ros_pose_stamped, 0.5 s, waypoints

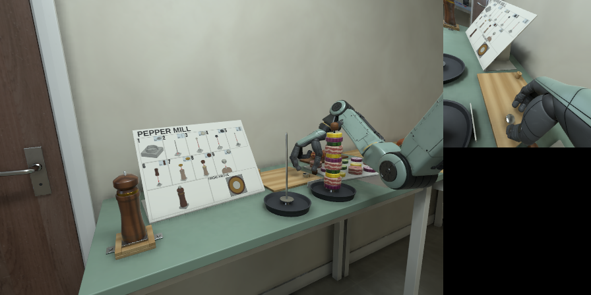R 433 -444 54, 2 16 -99, 100 -7 1, 40, tips 19 27 149, 30 85 150, 8 86 150, -13 48 80. Base. Camera 404 488 325, 40 -90 -19, -92 -39 -6
pose: {position: {x: 0.4332, y: -0.4438, z: 0.0542}, orientation: {x: -0.728, y: -0.681, z: -0.060, w: 0.052}}
gripper: {position: 0.0398}
thumb: {thumb_x: 0.0194, thumb_y: 0.0269, thumb_z: 0.1487}
index: {index_x: 0.0304, index_y: 0.0855, index_z: 0.1503}
middle: {middle_x: 0.0079, middle_y: 0.0860, middle_z: 0.1497}
ring: {ring_x: -0.0134, ring_y: 0.0484, ring_z: 0.0801}
base: {forward: 0.0000, left: 0.0000, turn_left: 0.000}

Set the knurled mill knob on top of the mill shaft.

pose: {position: {x: 0.4328, y: -0.4402, z: 0.0295}, orientation: {x: -0.755, y: -0.647, z: -0.081, w: 0.070}}
gripper: {position: 0.0400}
thumb: {thumb_x: 0.0193, thumb_y: 0.0266, thumb_z: 0.1487}
index: {index_x: 0.0303, index_y: 0.0857, index_z: 0.1503}
middle: {middle_x: 0.0079, middle_y: 0.0862, middle_z: 0.1497}
ring: {ring_x: -0.0134, ring_y: 0.0491, ring_z: 0.0798}
